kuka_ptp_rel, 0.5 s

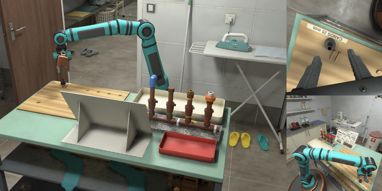R joints 28 10 87 0 83 -95, 680 -333 970, 0 0 -100, -92 40 0, 52. Base. Camera 1664 1472 1811, -61 -65 -46, -73 68 2

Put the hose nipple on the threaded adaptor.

PTP_REL {A1 -0.07, A2 0.44, A3 1.14, A4 -0.13, A5 -1.48, A6 -0.36}
